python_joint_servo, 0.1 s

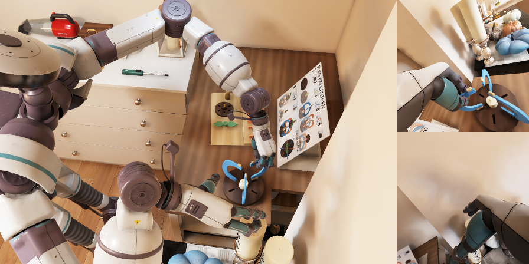R joints 68 48 -12 136 45 -106 104, 635 -257 525, 53 53 -66, 69 -72 -2, 119, tips 21 -14 152, 30 130 154, 6 130 155. L joints 115 40 -114 91 111 -33 -26, 767 81 167, 1 -3 -100, -43 90 -3, 1, tips 22 -46 153, 34 -67 155, 9 -68 155. Torso joints 503. Base. Camera 574 -627 1253, -4 62 -79, 100 3 -3
right.servo_j([1.183, 0.832, -0.202, 2.370, 0.777, -1.845, 1.809])
right.gripper.move(0.119)
right.move_thumb(0.021, -0.014, 0.152)
right.move_index(0.030, 0.130, 0.154)
right.move_middle(0.006, 0.130, 0.155)
left.servo_j([2.015, 0.699, -1.983, 1.595, 1.937, -0.582, -0.456])
left.gripper.move(0.001)
left.move_thumb(0.022, -0.046, 0.153)
left.move_index(0.034, -0.067, 0.155)
left.move_middle(0.009, -0.068, 0.155)
torso.move(0.503)
base.move(0.000, 0.000, 0.000)

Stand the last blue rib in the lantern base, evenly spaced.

right.servo_j([1.184, 0.832, -0.203, 2.370, 0.776, -1.845, 1.810])
left.servo_j([2.004, 0.708, -1.980, 1.599, 1.937, -0.561, -0.448])
left.gripper.move(0.000)
left.move_thumb(0.024, -0.058, 0.150)
left.move_index(0.032, -0.060, 0.153)
left.move_middle(0.008, -0.063, 0.152)
